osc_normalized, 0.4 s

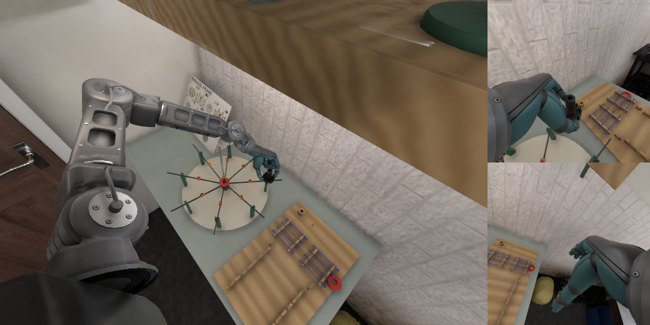R 362 -49 1300, 0 0 -100, 100 0 0, 96, tips 15 -12 123, 21 106 124, 4 106 125, -13 107 122. L 451 429 1023, -4 -49 -87, -100 9 -1, 27, tips 15 -17 124, 14 -73 125, 6 -45 63, -10 -44 56. Base. Camera 190 70 1641, 25 58 -78, 92 -40 0

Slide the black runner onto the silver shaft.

[0.000, 0.000, 0.000, 0.000, 0.000, 0.000, -1.00, 0.000, 0.000, 0.000, 0.000, 0.000, 0.000, 0.000, 0.000, 0.000, 0.000, 0.000, 0.000, -0.334, 0.385, 0.363, -0.001, 0.007, 0.002, 0.76, 0.000, 0.000, 0.000, 0.000, 0.000, 0.000, 0.000, 0.000, 0.000, 0.000, 0.000, 0.000, 0.000, 0.000, 0.000]
